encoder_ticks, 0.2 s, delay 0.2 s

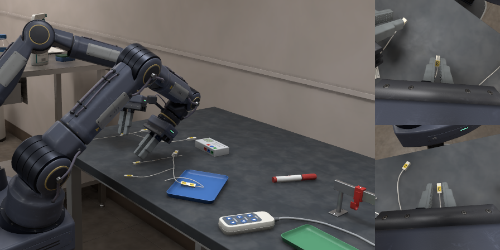R joints -4 48 1 72 -2 102 28, 433 -146 34, -67 19 -72, 27 96 1, 19. L joints -26 50 -1 65 -1 88 50, 476 -20 65, -34 -14 -93, -35 94 -1, 9. Torso joints 412. Camera -554 -1197 568, 72 63 -29, 67 -74 4
2004,2589,2060,2867,2030,3212,2368,19,1753,2617,2040,2786,2037,3049,2614,9,412

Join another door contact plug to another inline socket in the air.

2002,2594,2061,2867,2032,3207,2371,19,1755,2607,2037,2800,2044,3046,2631,0,412
